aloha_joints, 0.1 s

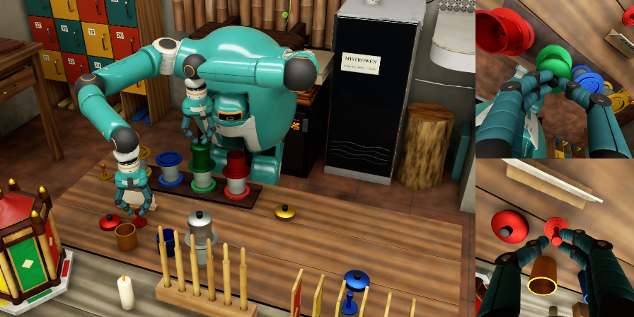R joints 107 50 -78 81 90 -84 -63, 585 -130 813, 0 0 -100, -46 89 0, 14, tips 0 -18 146, 12 15 147, -12 13 147. L joints 131 45 -79 116 -71 84 39, 369 -8 948, 0 -1 -100, 51 -86 1, 6, tips 0 13 145, 12 -10 146, -12 -11 146. Torso joints 384. Base. Camera 1580 525 1723, -80 -27 -54, -31 95 -2
[2.292, 0.785, -1.376, 2.021, -1.247, 1.471, 0.687, 0.05, 0.000, 0.013, 0.145, 0.012, -0.010, 0.146, -0.012, -0.011, 0.146, 1.862, 0.873, -1.354, 1.413, 1.577, -1.461, -1.095, 0.11, 0.000, -0.018, 0.146, 0.012, 0.015, 0.147, -0.012, 0.013, 0.147, 0.384, 0.000, 0.000, 0.000]

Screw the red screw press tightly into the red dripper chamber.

[2.284, 0.782, -1.381, 2.026, -1.259, 1.465, 0.692, 0.00, 0.000, 0.001, 0.140, 0.012, -0.002, 0.143, -0.012, -0.001, 0.142, 1.862, 0.873, -1.354, 1.414, 1.577, -1.461, -1.095, 0.00, 0.000, -0.012, 0.146, 0.012, 0.009, 0.147, -0.012, 0.007, 0.147, 0.384, 0.000, 0.000, 0.000]
